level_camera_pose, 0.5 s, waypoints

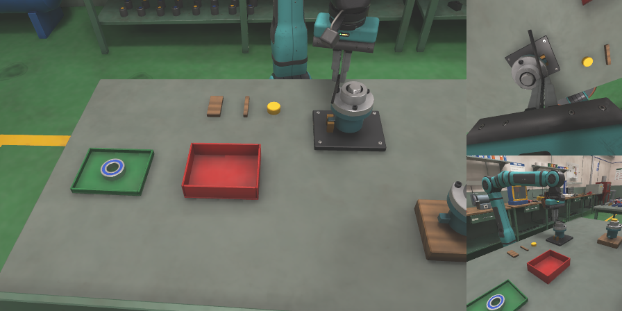R 179 516 696, 0 100 1, -95 0 31, 4. Camera 662, -5 73 68, 100 7 0
R545629424500600501405500531004

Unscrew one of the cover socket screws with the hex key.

R544629425502600500494500600000
